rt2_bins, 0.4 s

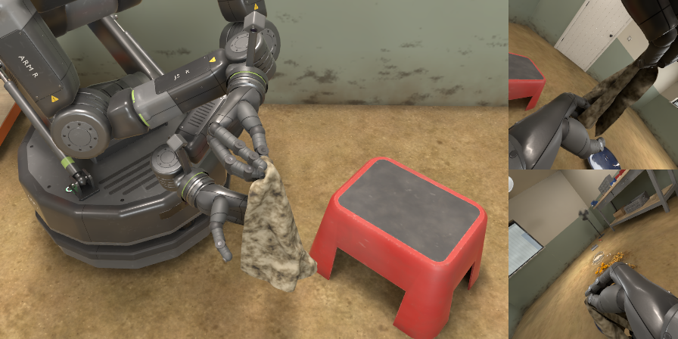R 587 -59 604, 96 -17 -21, -17 -98 0, 0, tips 14 43 125, 22 50 126, 6 50 126, -12 47 122, -28 49 109. L 576 -89 423, 83 -54 -16, -55 -84 0, 40, tips 15 -19 124, 21 -74 125, 4 -74 125, -13 -75 122, -28 -77 109. Camera 967 -396 1103, -54 46 -71, 67 74 -3

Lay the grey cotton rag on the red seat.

0 128 128 128 128 128 128 255 128 128 128 128 128 128 128 128 128 128 128 128 128 128 128 128 130 129 128 126 116 172 128 124 128 128 131 128 128 132 128 128 132 128 128 132 128
